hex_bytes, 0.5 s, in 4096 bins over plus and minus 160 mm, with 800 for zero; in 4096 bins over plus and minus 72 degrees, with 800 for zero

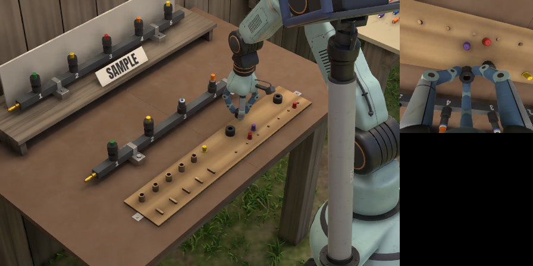R 142 1251 1554, -1 100 0, -87 0 -50, 24, tips 0 -19 146, 17 10 146, -18 10 146. Base. Camera 2109, 1 65 76, 100 -2 0

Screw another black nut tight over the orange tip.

43685551F7FF8035D5F0D800800800800800800800800800800800800
